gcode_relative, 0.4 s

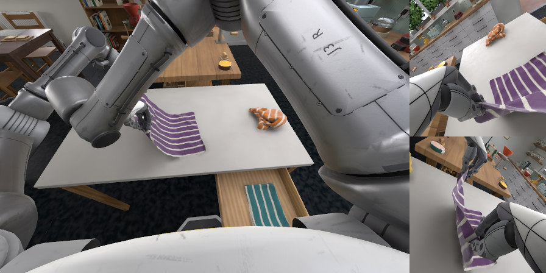R 480 203 1031, 0 0 -100, 92 -40 0, 0, tips 19 50 132, 25 63 136, 7 61 134, -11 57 131. L 724 239 1030, 0 0 -100, -35 94 0, 0, tips 18 -46 135, 26 -56 136, 8 -54 137, -11 -51 131. Base. Camera 130 -3 1414, 60 -5 -80, -9 -100 0

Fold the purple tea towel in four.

T1 G91 G1 X1.9 Y-17.4 Z-23.9 A1.0 B0.6 C-1.5 S0.0
T2 G91 G1 X4.7 Y-15.3 Z-23.5 A0.8 B0.1 C-0.5 S0.0
